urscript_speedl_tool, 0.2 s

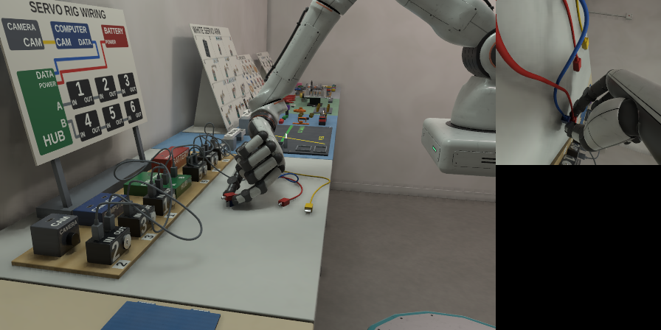R -33 311 880, -69 50 -53, 61 0 -79, 0, tips 30 59 175, 32 90 179, 8 53 98, -14 52 85, -30 52 79. Base. Camera 344, 0 28 96, 100 -1 0

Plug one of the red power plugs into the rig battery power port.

speedl(in_tool([-0.016, -0.004, -0.022, 0.01, 0.02, 0.02]), a=5)
rq_move(255)
set_thumb([0.000, 0.000, 0.000])
set_index([0.000, 0.000, 0.000])
set_middle([0.000, 0.000, 0.000])
set_ring([0.000, 0.000, 0.000])
set_little([0.000, 0.000, 0.000])
set_base([-0.002, 0.000, 0.00])
